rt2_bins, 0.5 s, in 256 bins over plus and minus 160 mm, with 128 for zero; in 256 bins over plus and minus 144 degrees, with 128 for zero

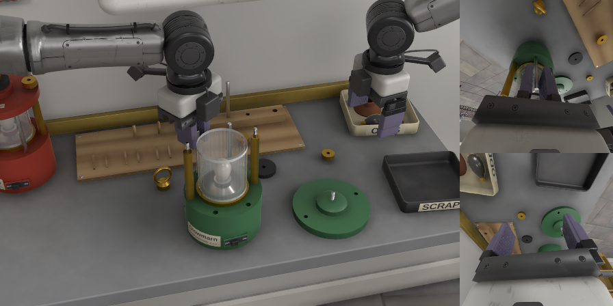R 240 -289 130, 0 1 -100, -98 -18 0, 87. L 217 39 157, 0 -1 -100, 60 -80 1, 16. Base. Camera -558 140 786, 74 -16 -65, -21 -98 0

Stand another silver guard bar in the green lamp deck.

0 128 128 128 128 128 128 19 147 123 171 127 127 137 186 128 128 128
